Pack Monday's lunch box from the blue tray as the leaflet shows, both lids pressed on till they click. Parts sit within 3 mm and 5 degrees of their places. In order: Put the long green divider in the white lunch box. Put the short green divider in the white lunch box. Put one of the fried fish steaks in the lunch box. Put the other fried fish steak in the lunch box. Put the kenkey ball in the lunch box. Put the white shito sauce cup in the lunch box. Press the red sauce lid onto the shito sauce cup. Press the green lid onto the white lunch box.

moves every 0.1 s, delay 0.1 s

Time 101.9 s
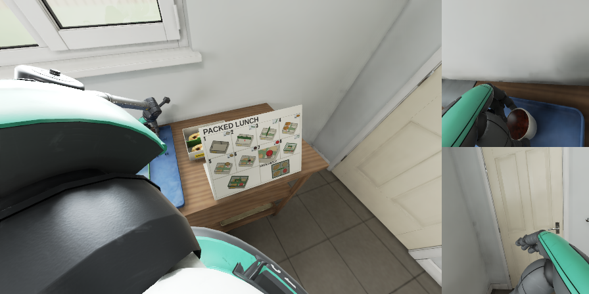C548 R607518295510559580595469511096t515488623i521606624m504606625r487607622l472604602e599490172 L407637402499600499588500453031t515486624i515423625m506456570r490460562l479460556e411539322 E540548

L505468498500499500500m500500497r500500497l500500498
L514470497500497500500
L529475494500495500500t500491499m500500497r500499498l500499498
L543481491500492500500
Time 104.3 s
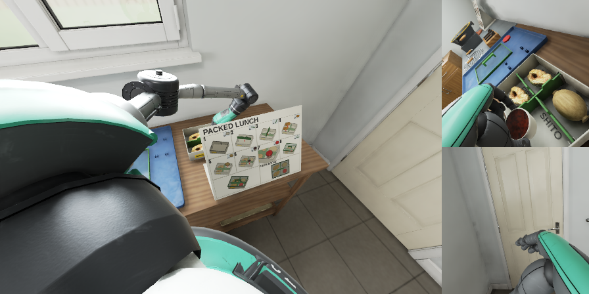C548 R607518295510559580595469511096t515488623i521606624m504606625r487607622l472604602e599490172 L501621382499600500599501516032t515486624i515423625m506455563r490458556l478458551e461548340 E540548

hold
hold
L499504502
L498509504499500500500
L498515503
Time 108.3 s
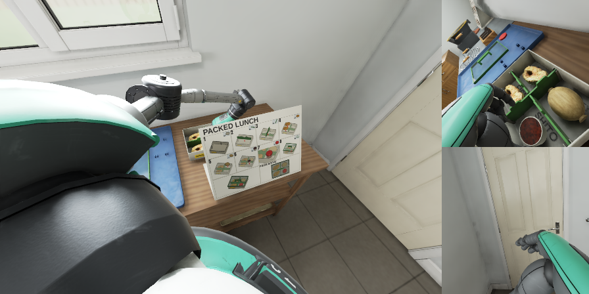C548 R607518295509559580595470511096t515488623i521606624m504606625r487607622l472604602e599490172 L498627383500600500599500514049t515497624i515410626m506456574r490460566l478460559e462550340 E540548

L443488496501507500500
L440491495500507500500
L440494496501507500500
L441495495501508501500
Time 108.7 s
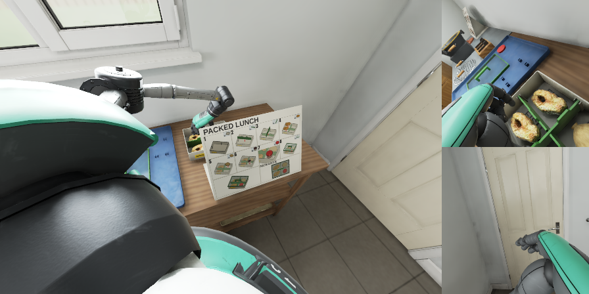C548 R607518295509559580595469511096t515488623i521606624m504606625r487607622l472604602e599490172 L476622382500600501600500505049t515497624i515410626m506456574r490460566l479461559e440545338 E540548

L441497495501508501500
L441498495501507500500
L440499496501507500500
L440498496501507500500
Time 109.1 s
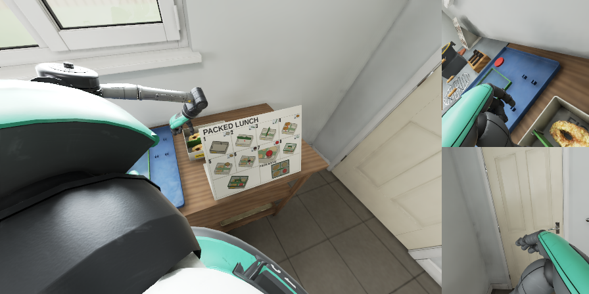C548 R607518295509559580595470511096t515488623i521606624m504606625r487607622l472604602e599490172 L452621380500600503600500494049t515497624i515410626m506456574r490460566l479461559e419540329 E540548

L440499495501507500500
L440499495501507500500
L441499495502508500500
L441500496502508500500e474488465
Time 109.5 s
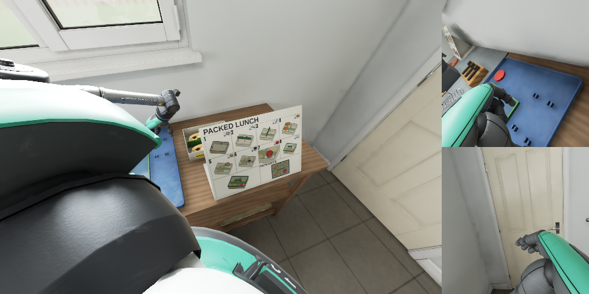C548 R607518295509559580595469511096t515488623i521606624m504606625r487607622l472604602e599490172 L428620378501600505599500484049t515497624i515410626m506456574r490460566l479461559e405534316 E540548

L440500495502507500500
L440501496502507500500
L440500495501508500500
L440501496501508500500
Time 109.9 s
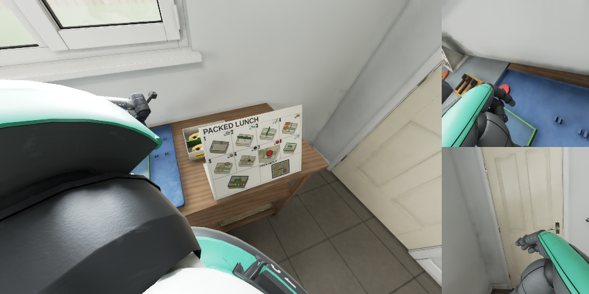C548 R607518295509559580595469511096t515488623i521606624m504606625r487607622l472604602e599490172 L404620377502600507596500473049t515497624i515410626m506456574r490460566l479461559e395528303 E540548

L440502496502507500500e490492474
L441504496502507500500
L441506495502507499500
L444507495502507500500
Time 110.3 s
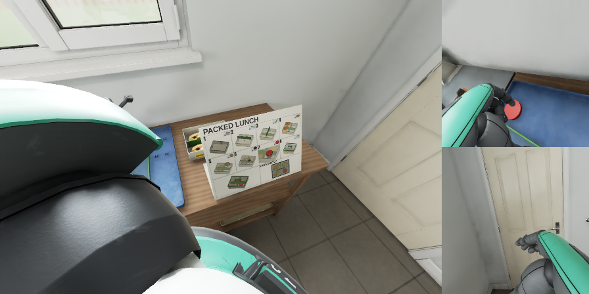C548 R607518295510559580595469511096t515488623i521606624m504606625r487607622l472604602e599490172 L383621375503600508593500464049t515497624i515410626m506456574r490460566l479461559e392525293 E540548

L451508496502506500500
L462507498501505500500
L473505499501503500500e500503500
L484503499501502500500e499504499
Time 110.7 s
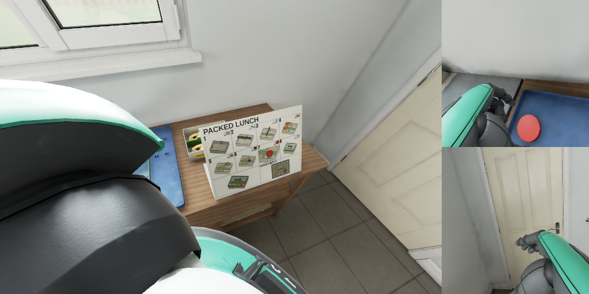C548 R607518295510559580595469511096t515488623i521606624m504606625r487607622l472604602e599490172 L362625374504600509589500455049t515497624i515410626m506456574r490460566l479461559e391524291 E540548

L491501499
hold
L499500500
hold
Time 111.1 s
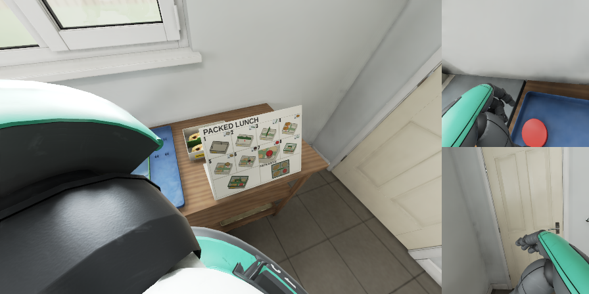C548 R607518295510559580595469511096t515488623i521606624m504606625r487607622l472604602e599490172 L359626373505599509589500454049t515497624i515410626m506456574r490460566l479461559e391525291 E540548

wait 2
L500507500499500500500
L501515499
L501521499
L501522500
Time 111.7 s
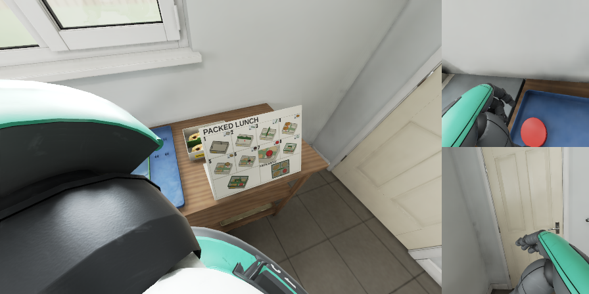C548 R607518295510559580595469511096t515488623i521606624m504606625r487607622l472604602e599490172 L359628373505600508589500454049t515497624i515410626m506456574r490460566l479461559e391526293 E540548

L501521500
L501519500
L500518500
L500518501
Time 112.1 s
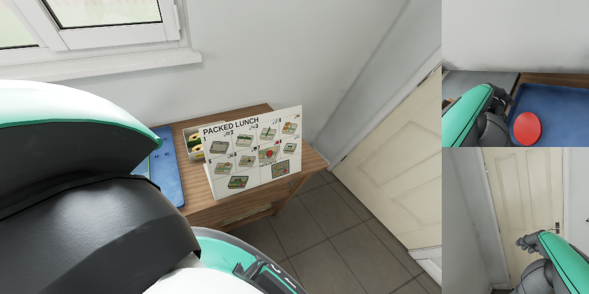C548 R607518295510559580595469511096t515488623i521606624m504606625r487607622l472604602e599490172 L359637373505600508589500454049t515497624i515410626m506456574r490460566l479461559e393529298 E540548

L500517501
L501514501
L500508501
L500503500
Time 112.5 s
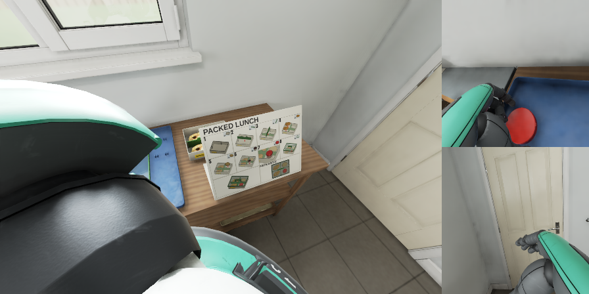C548 R607518295510559580595469511096t515488623i521606624m504606625r487607622l472604602e599490172 L359644373505600508589499454049t515497624i515410626m506456574r490460566l479461559e396532304 E540548

Li500499500
hold
hold
Lt500495500i500504500
hold
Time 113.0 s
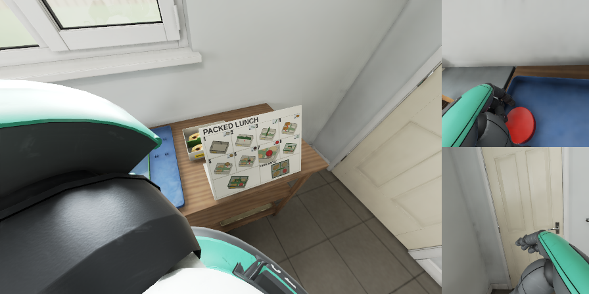C548 R607518295510559580595470511096t515488623i521606624m504606625r487607622l472604602e599490172 L359644374505600509589500454047t515495624i515411625m506456574r490460566l479461559e396533305 E540548

hold
Lt500495500i500505500
Lt500495500
Lt500495500i500505500
Lt500495500i500505500
Lt500495500i500505500
Lt500495500i500505500
Lt500495500i500505500
Li500505500
Lt500497500i500504500
Lt501493500i501508500m500500498r500500498l500499498
Lt501488499i501512499m500500497r500500497l501500497
Lm500500497l501500497
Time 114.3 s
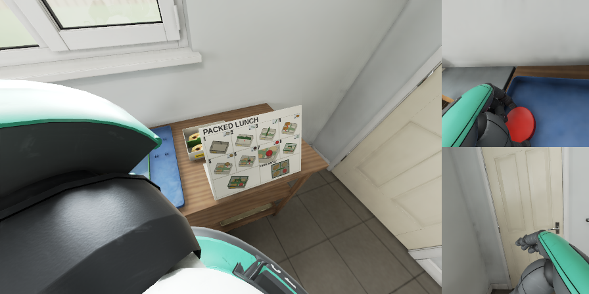C548 R607518295510559580595470511096t515488623i521606624m504606625r487607622l472604602e599490172 L359644374505600509589500454037t515489624i515418625m506456574r490460566l479461559e396533305 E540548

Lt500487499i501513499m500500497r500500497l501500497
Lm500500497r500500497
Lm500500497l500500498
Lm500500497r500500497l500500498
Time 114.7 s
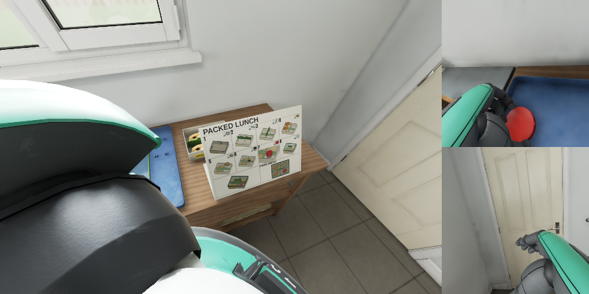C548 R607518295510559580595470511096t515488623i521606624m504606625r487607622l472604602e599490172 L359644374505600509589500454036t515488624i515419625m506456569r490460562l479461555e396533305 E540548

L500500500
L500492500m500500497r500499497l500499498
L500482500
L500472500t501487499m500500497
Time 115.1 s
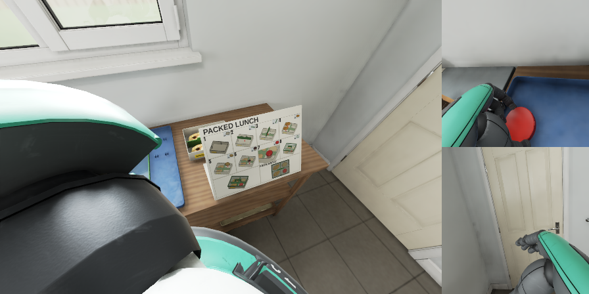C548 R607518295510559580595469511096t515488623i521606624m504606625r487607622l472604602e599490172 L359644373505600508589500454036t515488624i515419625m506456566r490460559l479460553e396532304 E540548

L502468500m500499498r499499498l500499499
L507470500501496500500
L514476500502492500500e494493484
L521484501504486500500r500498499l500499499e496498489
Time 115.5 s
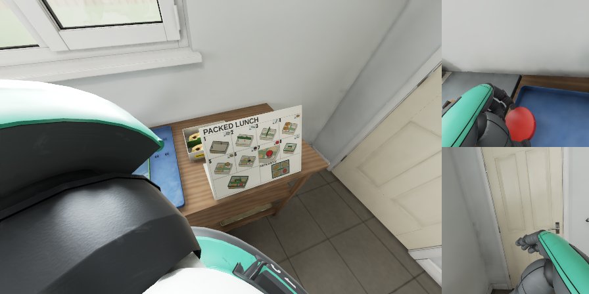C548 R607518295510559580595469511096t515488623i521606624m504606625r487607622l472604602e599490172 L359633374504600509589500455036t515488624i515419626m506456563r490459557l479459552e393527296 E540548

L526490501505483500500e498502495
L528494501506481500500
L529495501506481500500
L530495501505480499500
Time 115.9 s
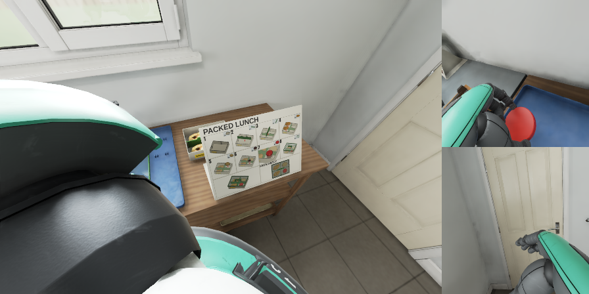C548 R607518295510559580595469511096t515488623i521606624m504606625r487607622l472604602e599490172 L369627374501599516597503476036t515488624i515419626m506455563r490457556l478458551e392526293 E540548

L530495501505481499500
L530497501505481498500
L530498501505481498500
L530498501504480497500
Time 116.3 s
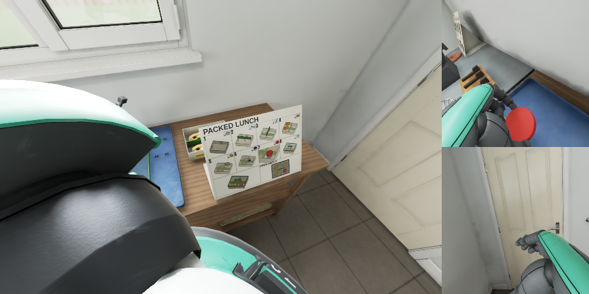C548 R607518295510559580595469511096t515488623i521606624m504606625r487607622l472604602e599490172 L379625375497597523600503500036t515488624i515419626m506455563r490457556l478458551e393528297 E540548

L530498501504480497500
L530499501504480497500
L530499502504481497500
L529499502504481496500
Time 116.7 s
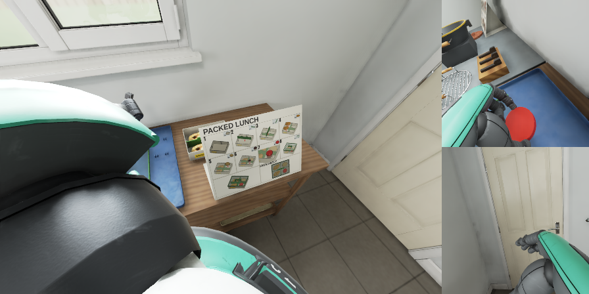C548 R607518295510559580595469511096t515488623i521606624m504606625r487607622l472604602e599490172 L393624375493595529595498531036t515488624i515419626m506455563r490457556l478458551e396530303 E540548

L528499501504481496500
L528500501504481496500
L529500501503481496500
L529500501503481496500
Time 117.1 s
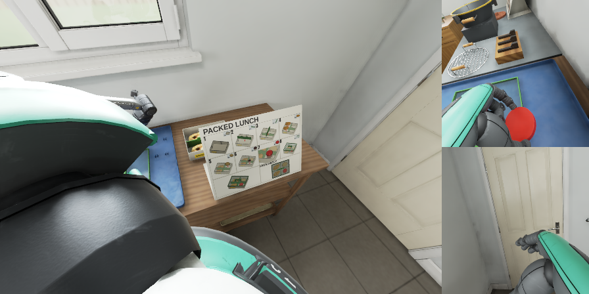C548 R607518295510559580595469511096t515488623i521606624m504606625r487607622l472604602e599490172 L404624376489594533583490555036t515488624i515419626m506455563r490457556l478458551e400533310 E540548

L529500502503480496500
L530500502504480496500
L530499502503481495500
L530499502503481495500
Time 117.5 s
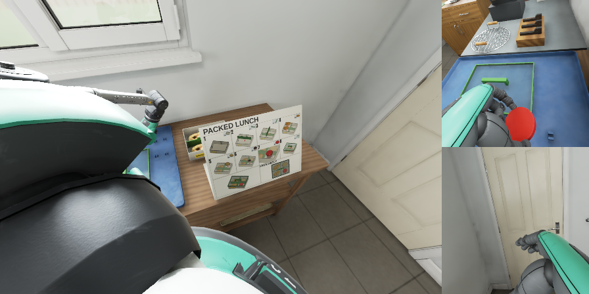C548 R607518295510559580595469511096t515488623i521606624m504606625r487607622l472604602e599490172 L416624377485593534564483575036t515488624i515419626m506455563r490457556l478458551e404535316 E540548

L530500502502481495500
L530500501502480496500
L530500502501480496500
L530500502501480495500
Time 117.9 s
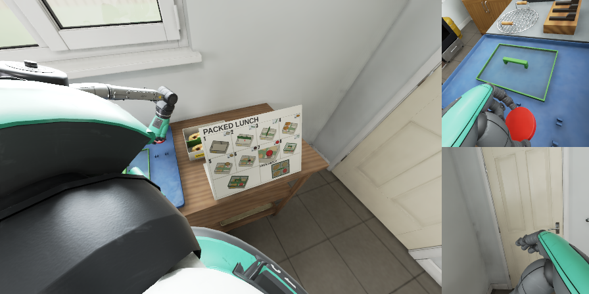C548 R607518295510559580595469511096t515488623i521606624m504606625r487607622l472604602e599490172 L428624377482593533541477588036t515488624i515419626m506455563r490457556l478458551e410536322 E540548

L530500502501481495500
L529500502501481495500e513499512
L530500503500481495500
L529499503500481494500
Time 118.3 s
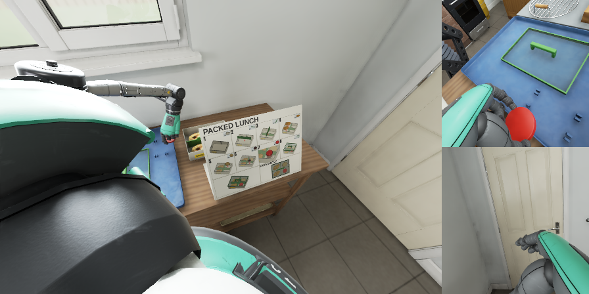C548 R607518295510559580595469511096t515488623i521606624m504606625r487607622l472604602e599490172 L440624378479593529513474596036t515488624i515419626m506455563r490457556l478458551e415537326 E540548

L529500502499481494500
L528500502499480494500
L528500503499480495500
L528500503499481495500
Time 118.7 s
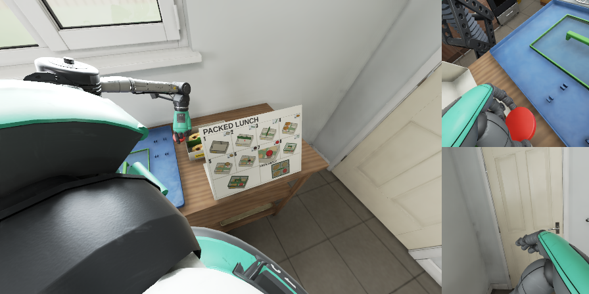C548 R607518295510559580595469511096t515488623i521606624m504606625r487607622l472604602e599490172 L451624379479595522485475596036t515488624i515419626m506455563r490457556l478458551e421538330 E540548

L528500502499481494500
L528500502499481494500
L528500502499481494500
L528500503498481495500
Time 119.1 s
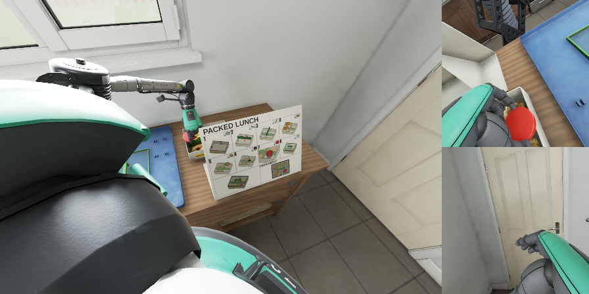C548 R607518295510559580595469511096t515488623i521606624m504606625r487607622l472604602e599490172 L463624379481597515458478588036t515488624i515419626m506455563r490457556l478458551e424539332 E540548

L528501503498480495500
L528500503498480495500
L528501502498481495500
L528501502498481495500
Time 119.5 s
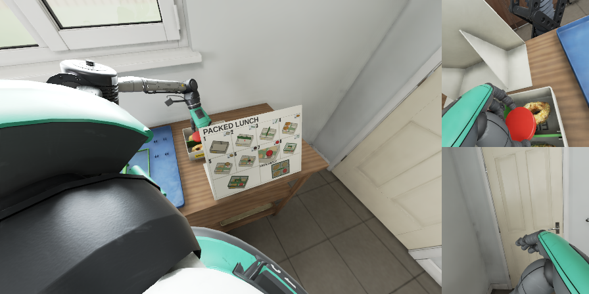C548 R607518295510559580595469511096t515488623i521606624m504606625r487607622l472604602e599490172 L474625380484598507434484573036t515488624i515419626m506455563r490457556l478458551e427540334 E540548

L529501502497481495500
L529501502497480496500
L528502502496480496500
L527502503496481497500
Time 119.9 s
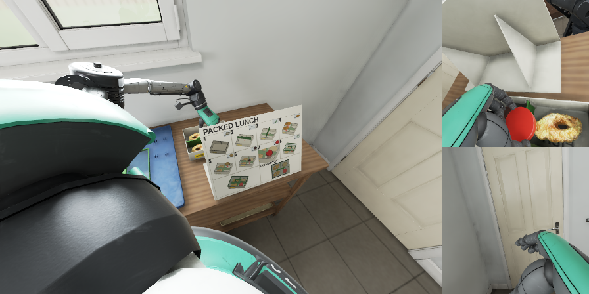C548 R607518295510559580595469511096t515488623i521606624m504606625r487607622l472604602e599490172 L486626381489599500416491553036t515488624i515419626m506455563r490457556l478458551e430541335 E540548

L526502503496481497500
L524502502496483497500
L520502502497486497500
L515501502498490498500
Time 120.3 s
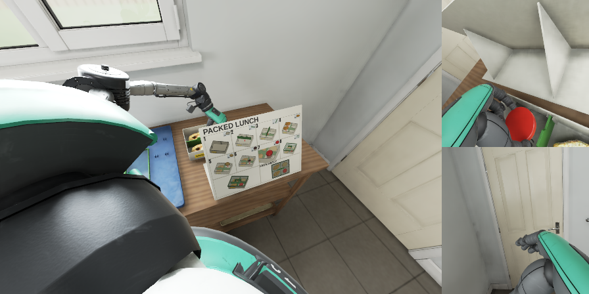C548 R607518295510559580595469511096t515488623i521606624m504606625r487607622l472604602e599490172 L497627381494599491405497530036t515488624i515419626m506455563r490457556l478458551e432543336 E540548

L510500501498493499500
L505500500499495499500
L503500500
hold
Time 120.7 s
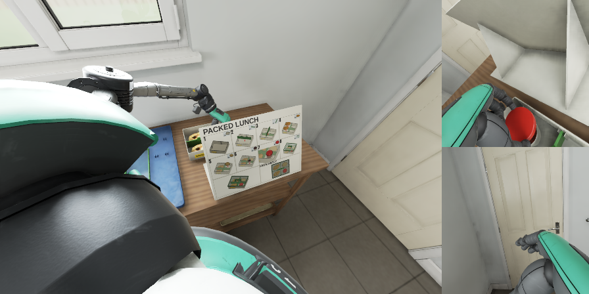C548 R607518295510559580595469511096t515488623i521606624m504606625r487607622l472604602e599490172 L502627382497599488402499519036t515488624i515419626m506455563r490457556l478458551e434544336 E540548

hold
hold
L499504503501500500500
L498508506
L499514505501500500500
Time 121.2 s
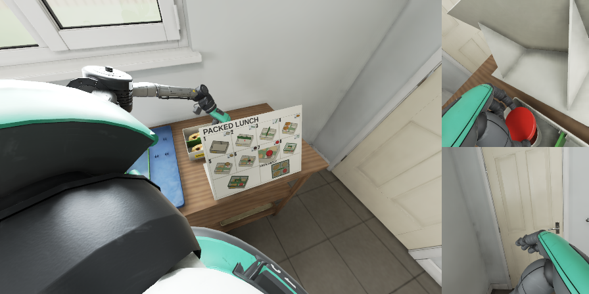C548 R607518295510559580595469511096t515488623i521606624m504606625r487607622l472604602e599490172 L502627382497599489402499518036t515488624i515419626m506455563r490457556l478458551e434544336 E540548

L500518502
L500518500
L499515500
L500511500
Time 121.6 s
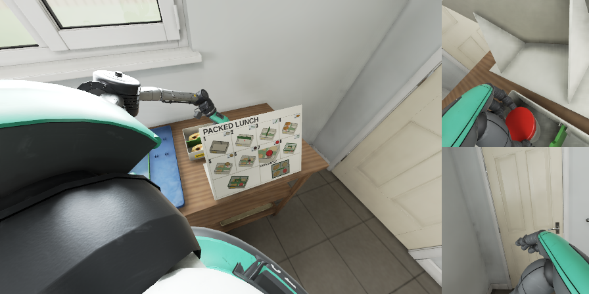C548 R607518295510559580595469511096t515488623i521606624m504606625r487607622l472604602e599490172 L502634383497599489402499519036t515488624i515419626m506455563r490457556l478458551e437547337 E540548

L500508500
L500504500
L500502500
hold
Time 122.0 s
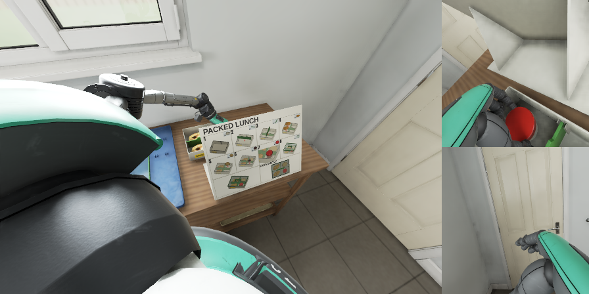C548 R607518295510559580595469511096t515488623i521606624m504606625r487607622l472604602e599490172 L502637383497599489402499519036t515488624i515419626m506455563r490457556l478458551e438549337 E540548

hold
Lt501484498i501516498l500500501
L500502500t502474495i503525495r500500501
Lt502467493i503531492
L500503500i503532492
L500505499t502466492i503532492r500500499
L499508499l501500499
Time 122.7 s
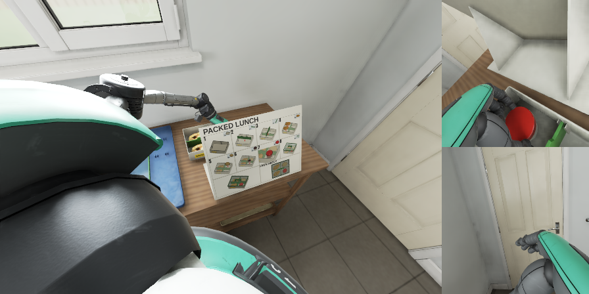C548 R607518295510559580595469511096t515488623i521606624m504606625r487607622l472604602e599490172 L502637384497599490402499519035t515488624i515420625m506455563r490457557l478458551e438549337 E540548

L499510500
L499512500
hold
L499510499
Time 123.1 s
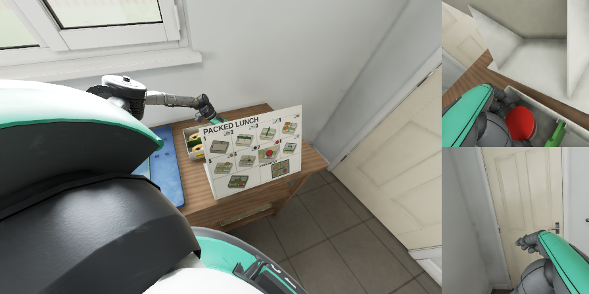C548 R607518295510559580595469511096t515488623i521606624m504606625r487607622l472604602e599490173 L502638384498599490402500518035t516488624i515420625m506455563r490457556l478458551e439550337 E540548

hold
L499509500
L499505500
L499502500
L499500500
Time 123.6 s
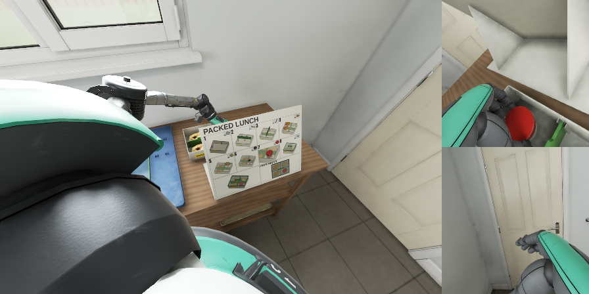C548 R607518295510559580595469511096t515488623i521606624m504606625r487607622l472604602e599490173 L502638384498599490402500518035t516488624i515421625m506455563r490457556l478458551e439550337 E540548

L499500500
hold
hold
Lt502469493i504530493m500500499
L500500500t501473495i503526495
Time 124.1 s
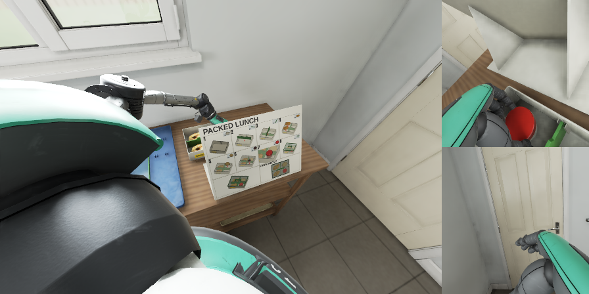C548 R607518295510559580595469511096t515488623i521606624m504606625r487607622l472604602e599490172 L502638383497599489402499519035t516488624i515420625m506455563r490457556l478458551e438549337 E540548

L500498500t501476496i502523496
L500496500t501478497i501521497
L500495500t501480497i502520497
Lt501481497i502519497
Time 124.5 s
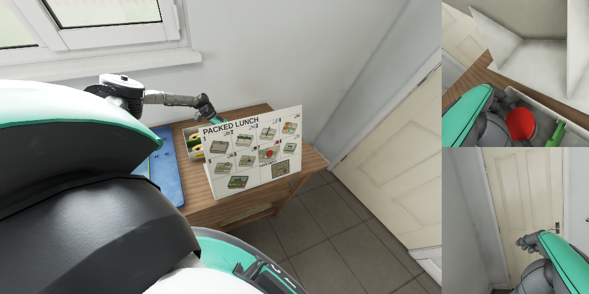C548 R607518295510559580595469511096t515488623i521606624m504606625r487607622l472604602e599490172 L502637383497599489402499519035t516488624i515420625m506455562r490457556l478458551e438549337 E540548

Lt501482498i502518498
hold
L500499500t501483498i502517497
Li501517497
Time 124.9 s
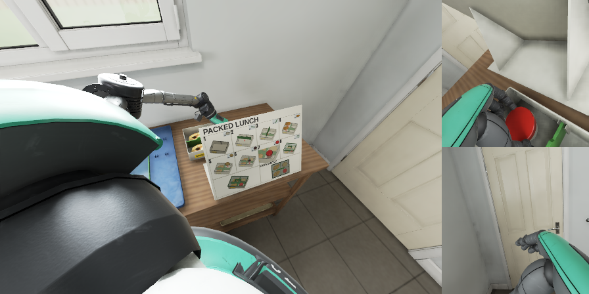C548 R607518295510559580595469511096t515488623i521606624m504606625r487607622l472604602e599490172 L502637383497599489402499519036t516488624i515420626m506455562r490457556l478458551e438548337 E540548

hold
Lt501483498i501516498
hold
hold
L499499500
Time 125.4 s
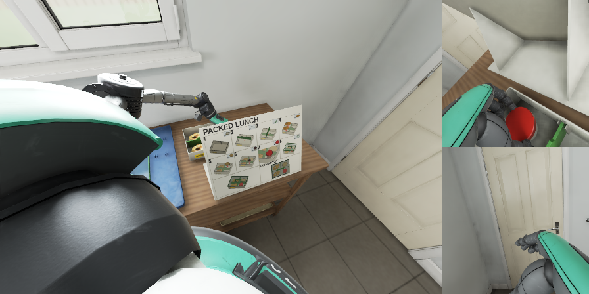C548 R607518295510559580595469511096t515488623i521606624m504606625r487607622l472604602e599490172 L502636383497599489402499519036t516488624i515420625m506455562r490457556l478458551e438548337 E540548

hold
hold
hold
L500501499500500499500t501484498i502515498
L500502500t500485498
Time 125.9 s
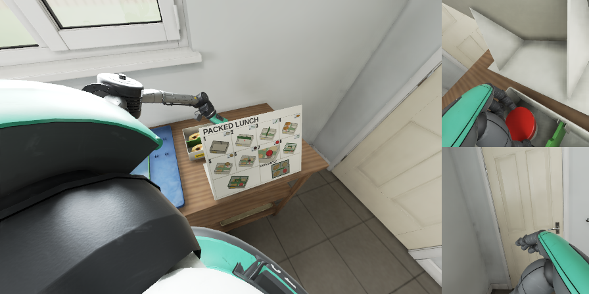C548 R607518295510559580595469511096t515488623i521606624m504606625r487607622l472604602e599490172 L501636383497599489402499519036t516488624i515420625m506455562r490457556l478458551e438548337 E540548

L500503500499500499500i501514499
L500503500t501486499
Li501514498
hold
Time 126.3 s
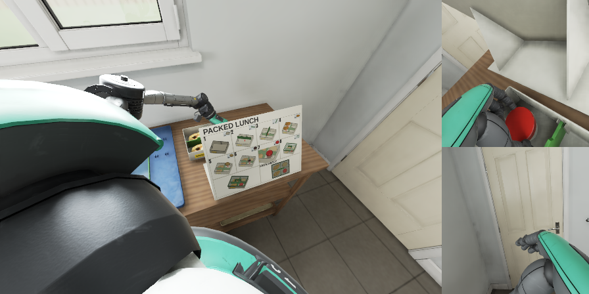C548 R607518295510559580595469511096t515488623i521606624m504606625r487607622l472604602e599490172 L501637383499599488402501519036t516488624i515419626m506455562r490457556l478458551e438549337 E540548

hold
Lt500493500i500507500
Lt500499500i500500501
Lt500501500i500499500
Lt500501500i500499500
Lt500502500i500498500
Lt500503500i500497500
Lt500503500i500497500
Lt500502500m500501504r500501502l500501501
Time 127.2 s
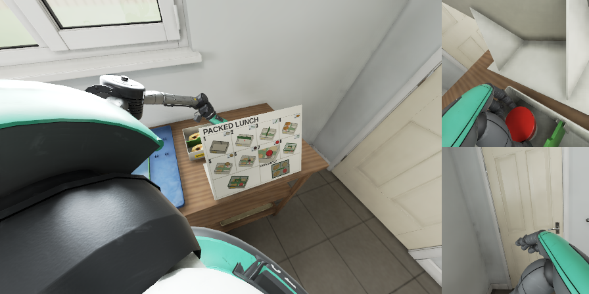C548 R607518295510559580595469511096t515488623i521606624m504606625r487607622l472604602e599490172 L501638383499599489402501519042t516492625i515416626m506455562r490457556l478458551e438549337 E540548

L500494500t499500500m500502507r500502506l500502505
L500485500m500501509r500501505l500502504
L499476499r500501503l501501506
L497470498501502500500m500499505r500500502l501501504
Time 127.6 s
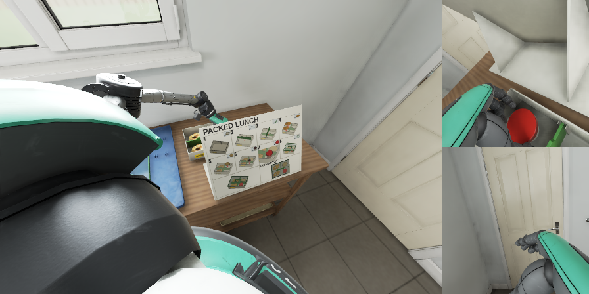C548 R607518295510559580595469511096t515488623i521606624m504606625r487607622l472604602e599490172 L501634383498599489402501519042t515493625i515414626m506457570r490459561l478460555e437548336 E540548

L492472495502506501500r500500502l501501504e486483498
L484480492503512502500r500500502l500500502
L477489489504516503500m500500501r500500502
L474493488505518504500r500500502
